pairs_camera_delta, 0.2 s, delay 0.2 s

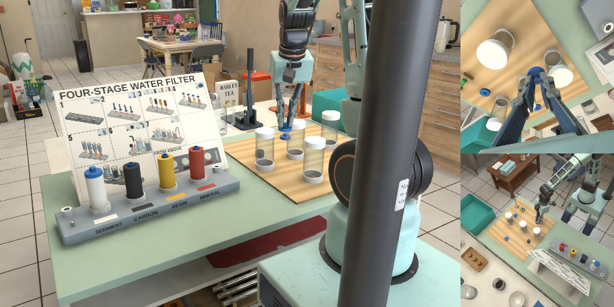R 149 -94 1003, 1 78 62, -100 5 -5, 12. Base. Camera 483, -2 -92 -39

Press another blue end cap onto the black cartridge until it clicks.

position x=-92 y=+2 z=-44 rotation rx=-0.7 ry=-10.7 rz=-4.6 grip=-12 | base forward=+0 left=+0 turn_left=+0.0
